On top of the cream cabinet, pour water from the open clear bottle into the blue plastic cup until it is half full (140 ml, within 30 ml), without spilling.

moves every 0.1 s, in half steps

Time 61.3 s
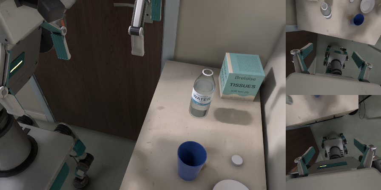C546 R451574330500600500472500404144e425534254 L500575372500600500472500404144e476536448

hold
R504506499502498498500
R507516496503494493500
R517532494503488485500
R527546494505482476500
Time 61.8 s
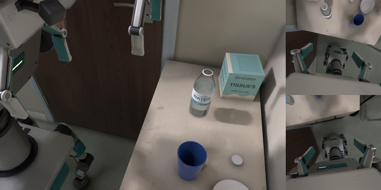C546 R452575330502600501474501403144e426536253 L500574372500600500472500404144e476536448

R540558497506476470500
R549564502509474465500
R559566506508472463500
R565568508510470463500
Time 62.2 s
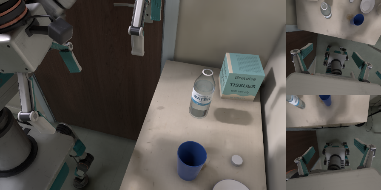C546 R459586330520598507489509401144e428543246 L500575372500600500472500404144e476536448

R572566513510470463500
R578564520510470463500
R583562525508470461500
R588562530508470461500
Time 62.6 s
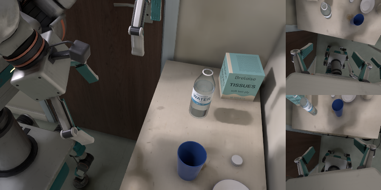C546 R472596333538591517508514401144e431554241 L500575372500600500472500404144e476536448

R593562533508470461500
R598560536510470463500
R601558542510472463500
R604556547510472461500
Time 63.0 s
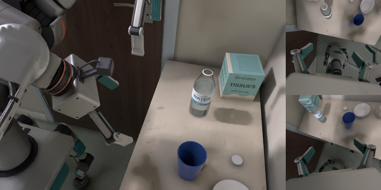C546 R487606338551581528528516405144e435565239 L500575372500600500472500404144e476536448

R607556550510470461500
R608556554510470461500
R611556558510470461500
R612554564510472461500
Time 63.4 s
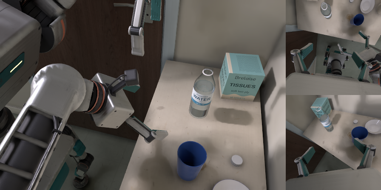C546 R504615347561568542546513412144e441579239 L500575371500600500472500404144e476536448

R613554568510472461500e533610530
R611552570510472461500
R605552569508472463500
R596550567509476465500
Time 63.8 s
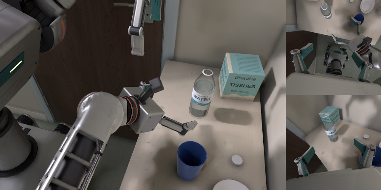C546 R519622357565554553560507420144e446596245 L500574372500600500472500404144e476536448

R578542559506480472500
R559532547506486478500
R539520530
hold
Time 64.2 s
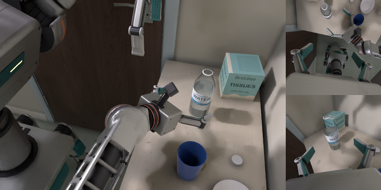C546 R532629367565542563569500428144e449605252 L500574372500600500472500404144e476536448

hold
hold
hold
R504500501
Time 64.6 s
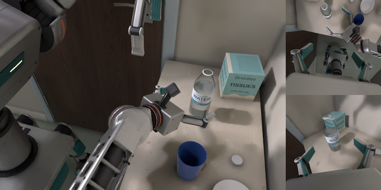C546 R533629368566541563569500428144e449606253 L500575372500600500472500404144e476536448

R513506514
R526514527
R543526546
R555534558
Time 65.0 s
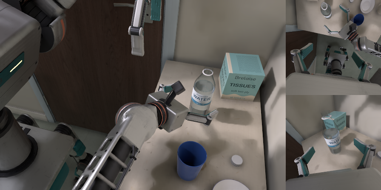C546 R538632373566541563569500428144e451607257 L500575372500600500472500404144e476536448

R557534557
R549530549
R536522535e516496548
R525516523e513488532
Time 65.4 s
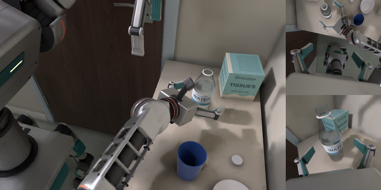C546 R545636380566541563569500428144e455608268 L500575372500600500472500404144e476536448

Re508486517
hold
hold
hold
